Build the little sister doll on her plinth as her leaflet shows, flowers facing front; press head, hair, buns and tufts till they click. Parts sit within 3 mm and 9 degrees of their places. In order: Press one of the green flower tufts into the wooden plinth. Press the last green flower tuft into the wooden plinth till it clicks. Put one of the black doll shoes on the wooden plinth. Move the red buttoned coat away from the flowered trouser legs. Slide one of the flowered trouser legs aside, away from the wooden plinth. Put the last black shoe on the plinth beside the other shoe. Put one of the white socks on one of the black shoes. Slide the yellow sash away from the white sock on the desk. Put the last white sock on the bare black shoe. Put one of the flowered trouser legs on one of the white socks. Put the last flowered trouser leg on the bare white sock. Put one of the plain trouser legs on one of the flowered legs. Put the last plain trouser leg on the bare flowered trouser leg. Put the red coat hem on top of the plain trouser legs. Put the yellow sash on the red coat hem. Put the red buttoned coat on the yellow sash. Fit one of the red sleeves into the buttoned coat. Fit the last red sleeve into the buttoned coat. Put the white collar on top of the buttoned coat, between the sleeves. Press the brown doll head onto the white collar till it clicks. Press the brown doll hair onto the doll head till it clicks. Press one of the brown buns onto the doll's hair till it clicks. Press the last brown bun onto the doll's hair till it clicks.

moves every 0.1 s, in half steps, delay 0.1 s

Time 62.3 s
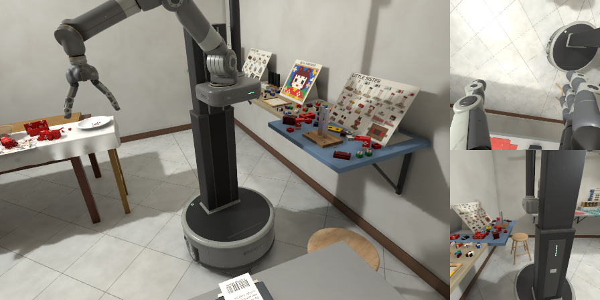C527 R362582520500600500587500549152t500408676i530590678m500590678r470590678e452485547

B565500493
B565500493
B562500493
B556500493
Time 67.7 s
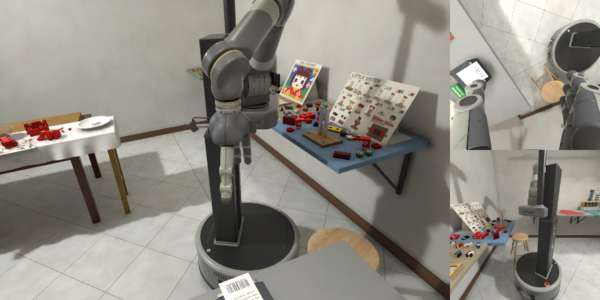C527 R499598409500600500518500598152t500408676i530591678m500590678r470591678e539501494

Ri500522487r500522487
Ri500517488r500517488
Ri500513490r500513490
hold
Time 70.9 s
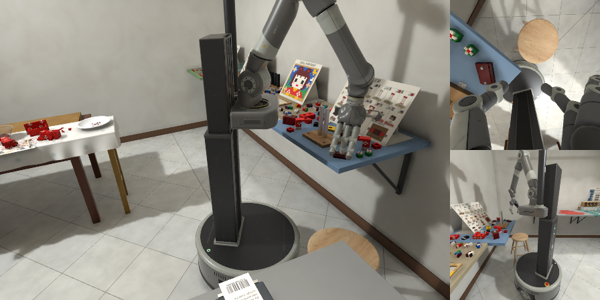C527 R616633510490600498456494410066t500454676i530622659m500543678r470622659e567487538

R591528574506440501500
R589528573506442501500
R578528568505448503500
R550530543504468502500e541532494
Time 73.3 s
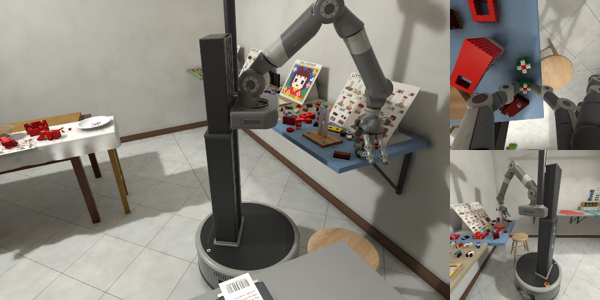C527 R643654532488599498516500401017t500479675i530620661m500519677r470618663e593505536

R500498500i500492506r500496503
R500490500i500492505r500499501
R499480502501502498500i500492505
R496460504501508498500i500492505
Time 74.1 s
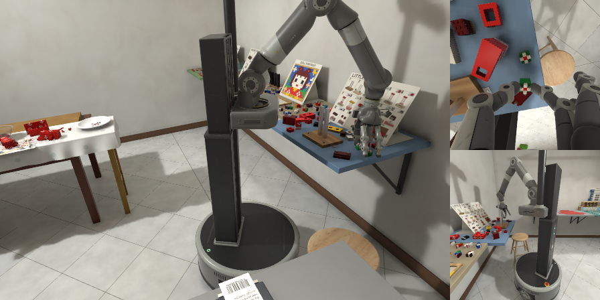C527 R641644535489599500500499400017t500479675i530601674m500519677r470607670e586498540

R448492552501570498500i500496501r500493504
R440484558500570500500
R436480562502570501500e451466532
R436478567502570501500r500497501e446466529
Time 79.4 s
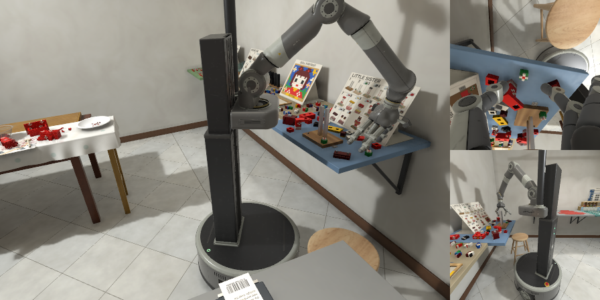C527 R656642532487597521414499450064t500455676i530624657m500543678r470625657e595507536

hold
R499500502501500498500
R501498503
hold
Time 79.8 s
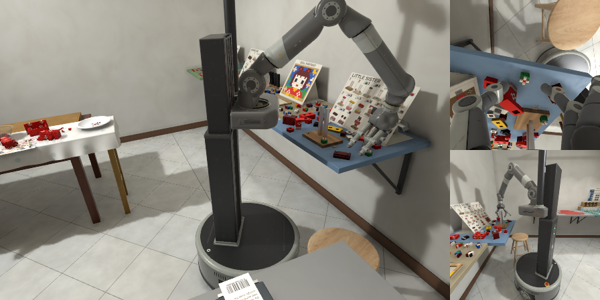C527 R655645532488597521414500450064t500455676i530624657m500543678r470625657e596508536

hold
hold
R497520505t500508500m500492500
R496538509500498500500t500512500m500488500
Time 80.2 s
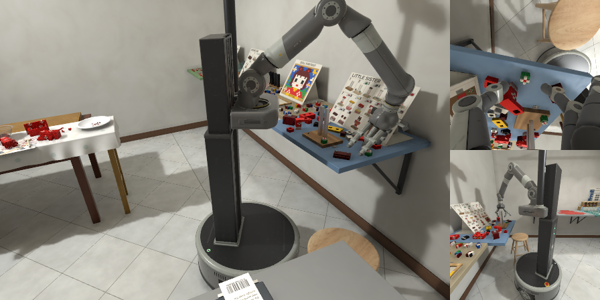C527 R656645532488597521414500450064t500455676i530624657m500543678r470625657e596508536

R493542510t500512500m500488500
R495532506t500512500m500488500
R496518504t500512500m500488500
R499508502t500512500m500488500
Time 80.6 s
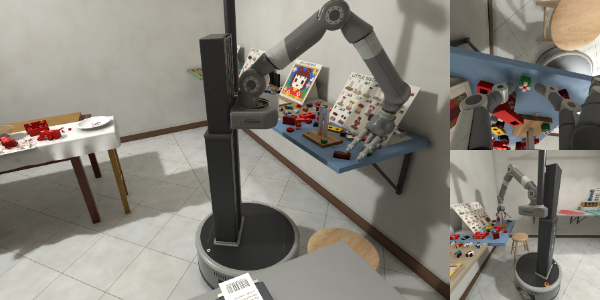C527 R654653534488597521414500449036t500469676i530624657m500528678r470625657e599512536

Rt500505500m500497500
Rt500506498i500498502m500490497r500498502
Rt500513495i500494505m500479491r500494505
Rt500521492i500493506m500468485r500493506
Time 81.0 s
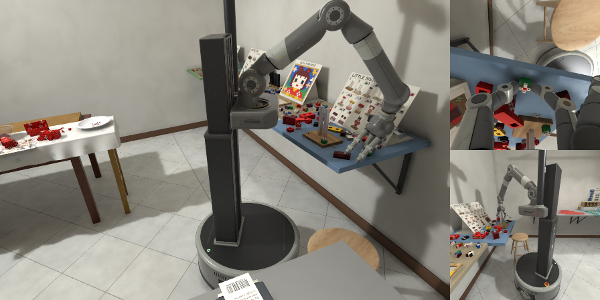C527 R654654534488597521414500449020t500477675i530624658m500520678r470624658e600512536

Rt500521491i500492506m500468484r500492506
Rt500521491i500492506m500469485r500492506
Ri500492506r500492506
Ri500492505r500492505
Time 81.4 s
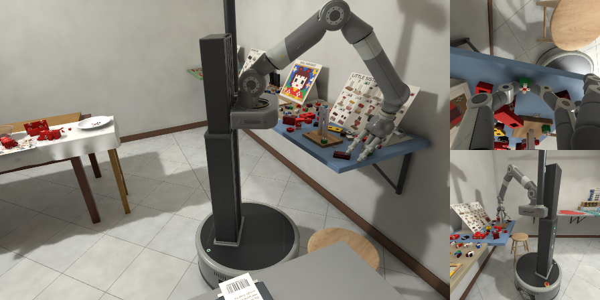C527 R654654534488597521414500449017t500478675i530614666m500518677r470614665e600512536

R501492498i500492505r500492505
R502482496i500492505r500492505
R504460493500498500500i500492505r500492505
R505442494501490498500i500493504r500492504e474472498
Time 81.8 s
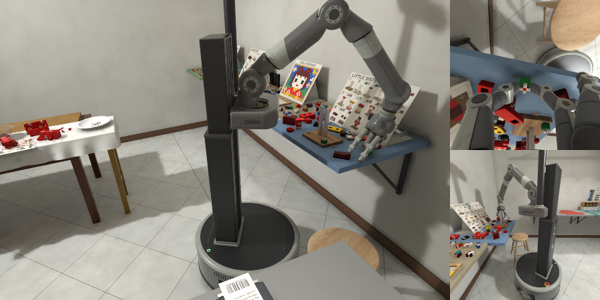C527 R655651534488597521414500449017t500478675i530604672m500518677r470604671e599511536

R499436511503468495500i500496502r500493503e466466497
R489440530505444489500e463462502
R486446542506434487500i500498500r500496502
R484452546506434487500
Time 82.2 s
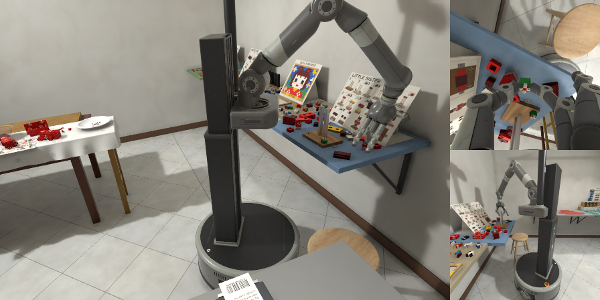C527 R654637537488597519434507426017t500478675i530599675m500518677r470597675e592504536

R483462552506434487500i500497501
R480470559506432487500
R475478568504432487500
R474486574504434487500
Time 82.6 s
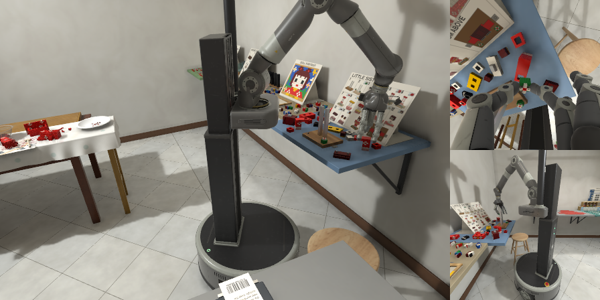C527 R650630550489598517481515403017t500478675i530596676m500518677r470594677e584497539

R471496582504434488500
R471502586502434487500
R467506593499434488500e489490522
R464510596499434488500
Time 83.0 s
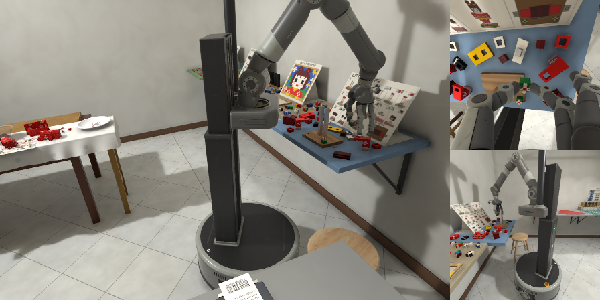C527 R643629568491599513532515407017t500478675i530595676m500518677r470594677e580493544

R461514592499434488500
R459514587499434488500
R456512576496434489500
R450512565494434490500
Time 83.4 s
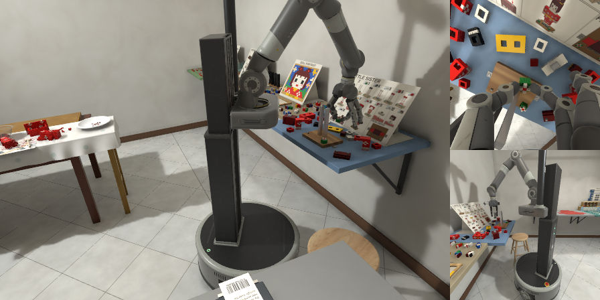C527 R635632588495600508575509435017t500478675i530595676m500518677r470594677e579491550

R445512553491434491500
R442512541488434492500
R438510523486434493500
R434508508483434494500
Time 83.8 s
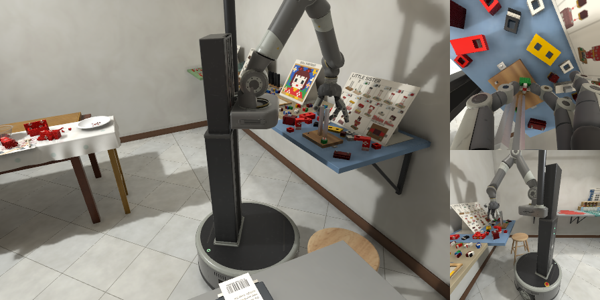C527 R623635598500600498598500481017t500478675i530595676m500518677r470594677e576489558

R430510497480436495500
R427512491478436496500
R430518488479440498500
R439526488479448501500e499504529
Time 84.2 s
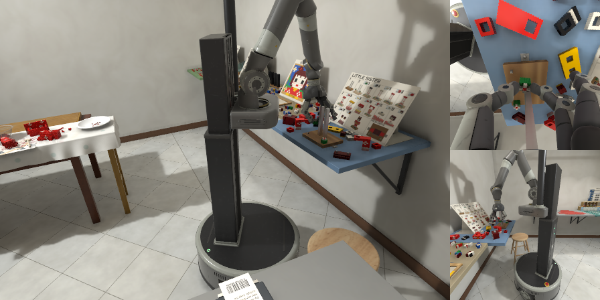C527 R607637597508598485595497531017t500478675i530595676m500518677r470594677e569486566

R463536493487470500500e523514527
R487538498496490500500
R498522499
R500506500
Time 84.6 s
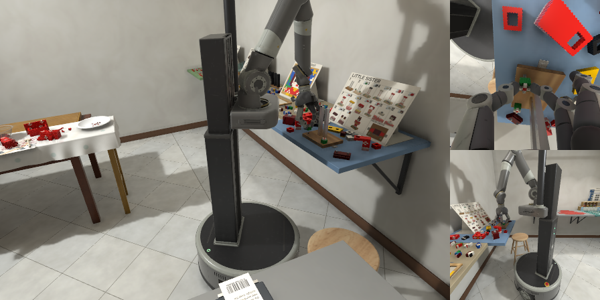C527 R601645595512597479587500549017t500478675i530595676m500518677r470594677e572488571

hold
R500500500
R500500500500502500500
R500500500500512500500
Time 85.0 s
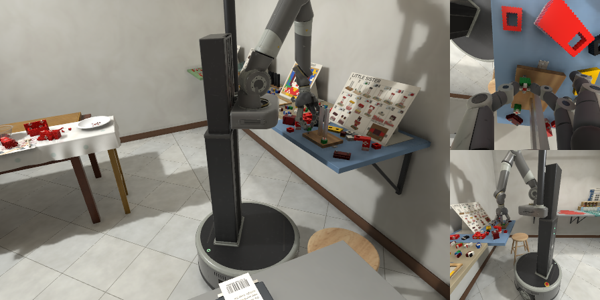C527 R601645596512597479588500548017t500478675i530595676m500518677r470594677e573489572

R500502500500520500500
R500504500500516500500
hold
R500502500
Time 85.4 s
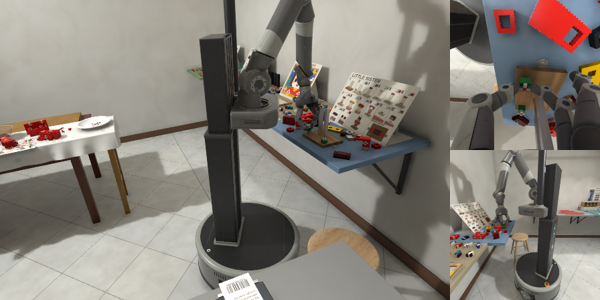C527 R601645596509597478592500539017t500478675i530595676m500518677r470594677e574489572

R500504500
R500512500
R500516500
R500516500
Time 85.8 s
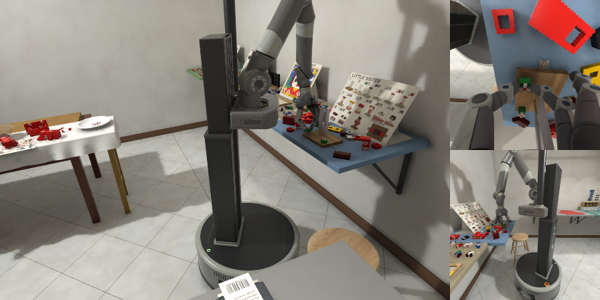C527 R601647596509597478592500539017t500478675i530595676m500518677r470594677e575490573

R500516500
R500514500
R500514500
R500516500
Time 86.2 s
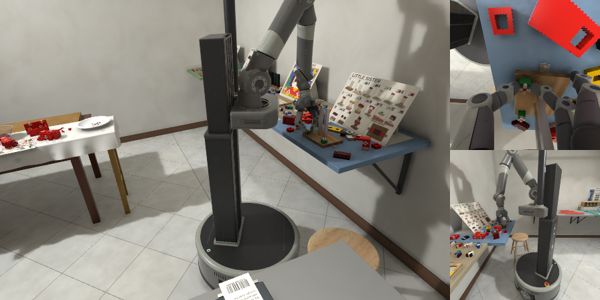C527 R601650596509597478592500539016t500478675i530595676m500518677r470594677e578492575

R500518500
hold
hold
R500502500
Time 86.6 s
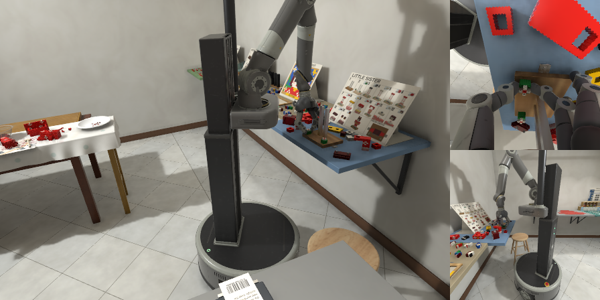C527 R601651596510597478592500538016t500478674i530595676m500518676r470594677e579493576

R500494500
R500488500
R500482500
hold
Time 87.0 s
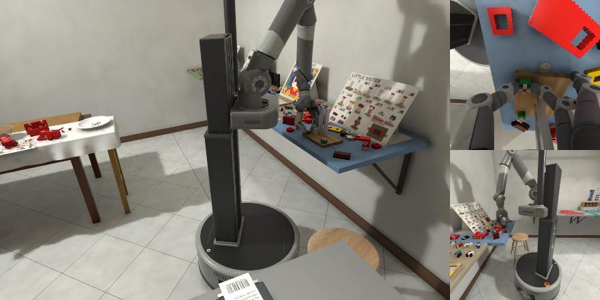C527 R601650596509597478592500539017t500478675i530595676m500518677r470594677e578492575

hold
hold
hold
R501494498
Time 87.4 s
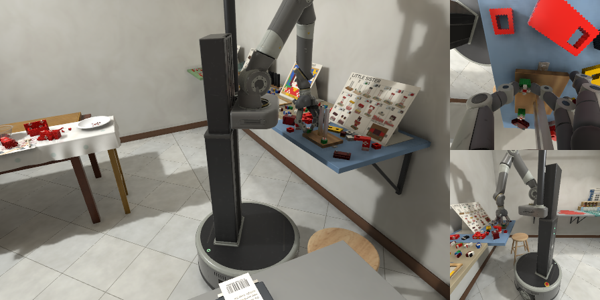C527 R601648596509597478592500539017t500478675i530595676m500518677r470594677e577491574

R501490498
R500492500
R498494499
hold
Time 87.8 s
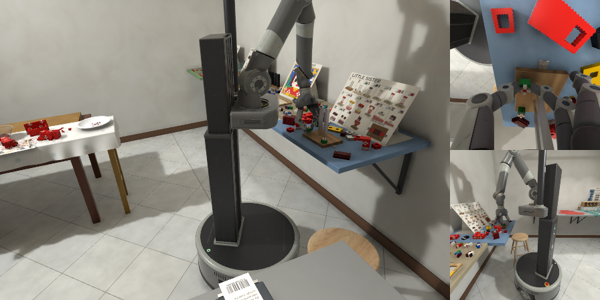C527 R601647596510597478592500539017t500478675i530595676m500518677r470594677e575490573

R500500500
R499504502
R499506502
R500508500
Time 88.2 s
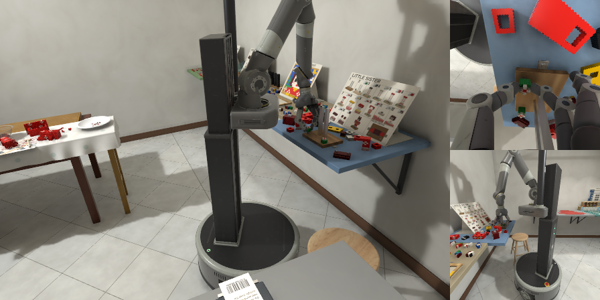C527 R601647596509597478592500539017t500478675i530595676m500518677r470594677e575490573

R500508500
R500508500
R500508500
R500514500
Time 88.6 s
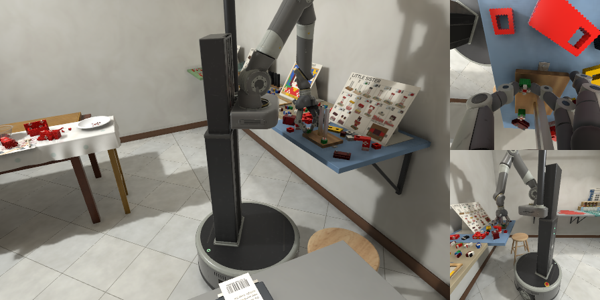C527 R601649596509597478592500539017t500478675i530595676m500518677r470594677e577491574

R500518500
R500518500
R500518500
R500518500
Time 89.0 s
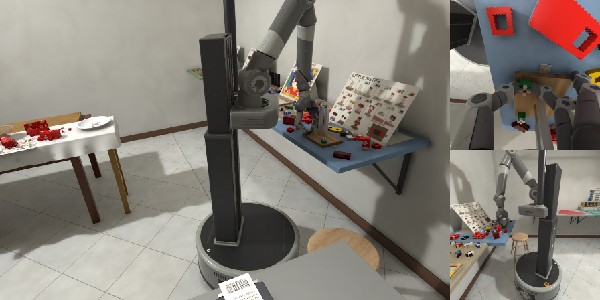C527 R601651596510597478592500539016t500478674i530595676m500518676r470594677e579493576

R500514500
R498504499
R498494499
R500486500
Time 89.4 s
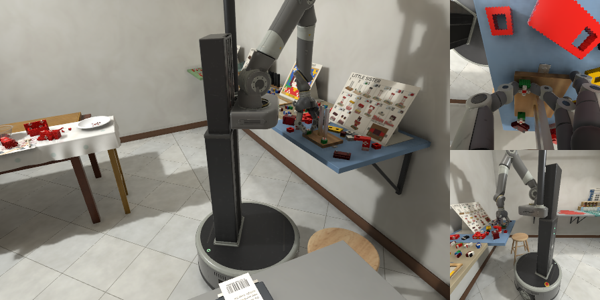C527 R601651596510597478592499539016t500478675i530595676m500518676r470594677e579493576

R500482500
R498482499
hold
Ri500499500m500468484
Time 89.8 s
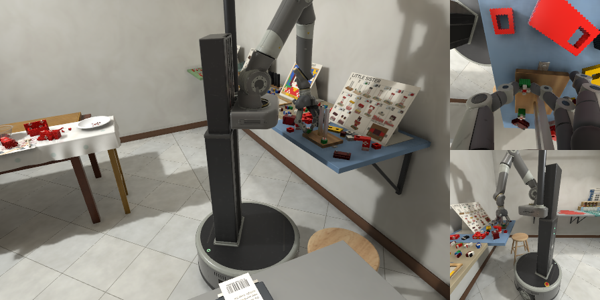C527 R601648596510597478592500539017t500478675i530595676m500518677r470594677e576491574

hold
hold
R501504498
R502510501
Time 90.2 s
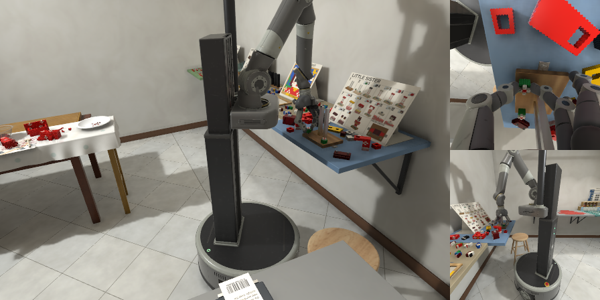C527 R601648596509597478592500539017t500478675i530594676m500518677r470594677e576491574

hold
R500502500
hold
hold
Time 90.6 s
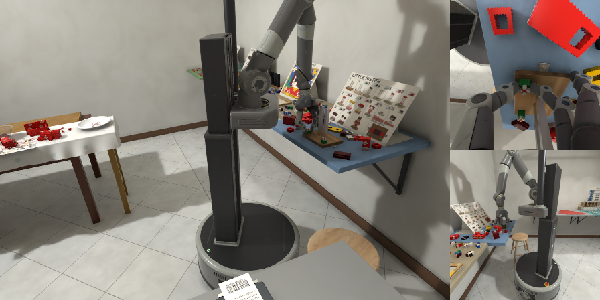C527 R601650596509597478592500539016t500478675i530594676m500518677r470594677e578492575

Rt500516494m500475489
Rt500505498m500491497
Rt500499500m500501500
Rt500498500m500502500
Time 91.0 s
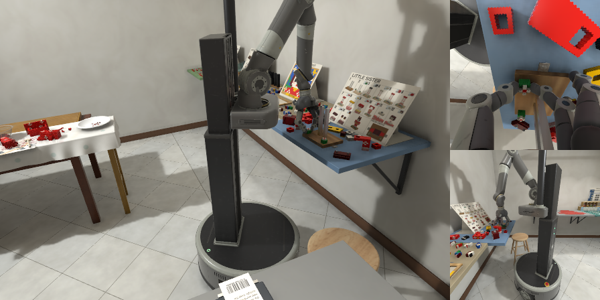C527 R601650596509597478592500539018t500477675i530594676m500518677r470594677e578492575

Rt500497500m500503500
Rt500496500m500503500
Ri500502499m500503500r500502499
Rt500498500i500513494m500504500r500513494
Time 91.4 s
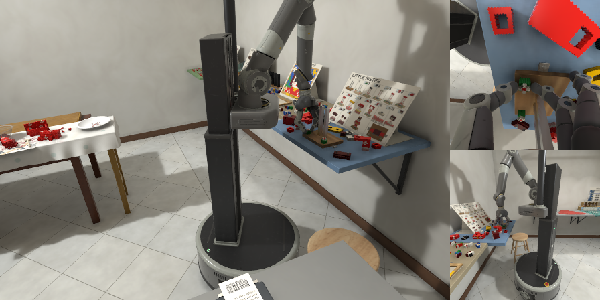C527 R601650596509597478592500539025t500473675i530594676m500522678r470594677e578492575

Ri500520489r500517491
Rt500499501r500520487
Ri500516489m500502501r500517487
Ri500512491r500513490
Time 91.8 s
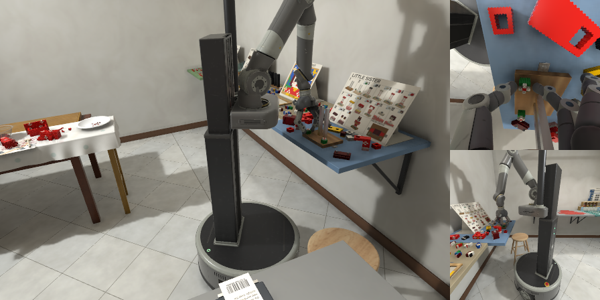C527 R601650596509597478592500539030t500472675i530613666m500525678r470613666e578492575

Ri500509493m500501500r500508494
Rr500504497
R500500500498498499500i500502498
R500498500500488500500r500501499
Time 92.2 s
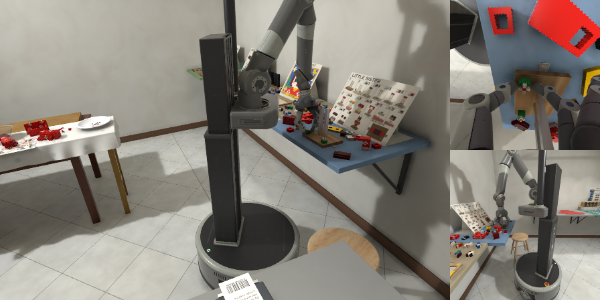C527 R601650596510597478592500539032t500471676i530624657m500526678r470624658e578492575

R500498500500478500500i500501499
R501498498500484500500i500503497
hold
hold
